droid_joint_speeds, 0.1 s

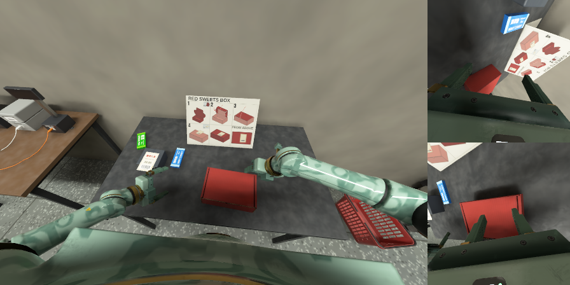R joints 45 46 -76 110 66 -67 -94, 403 -138 971, 27 33 -91, 0 -94 -34, 56. L joints -15 54 -31 107 35 -8 -65, 346 251 925, 68 -49 -55, 63 -1 78, 110. Torso joints 504. Base. Head 5 51. Camera 99 7 1536, 62 6 -78, 9 -100 0

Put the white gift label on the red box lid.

[0.00, 0.00, 0.00, 0.01, 0.00, 0.00, 0.00, 0.49, 0.55, 0.49, -0.83, -0.91, -0.58, 1.69, -0.01, 0.00, 0.000, 0.000, 0.000, 0.00, 0.00, 0.00]
